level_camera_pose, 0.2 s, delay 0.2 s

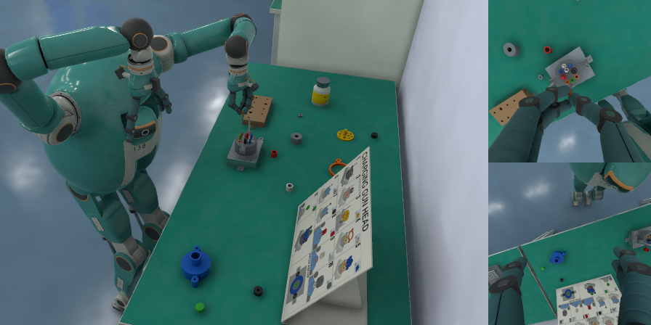R -226 672 962, 0 100 0, 46 0 89, 126, tips 0 -75 146, 12 74 147, -12 74 147. L 16 862 1317, 9 100 1, -73 7 -68, 0, tips 0 7 146, 12 -7 147, -12 -3 146. Base. Camera 1067, 2 64 77, 100 -3 0
R444668491500600500546500589126t500500500i500500500m500500500 L504716579509600501427507432000t500500500i500500500m500500500 B500500500

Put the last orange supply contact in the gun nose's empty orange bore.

L502730576508600503444507418000t500495498i500506498m500501499
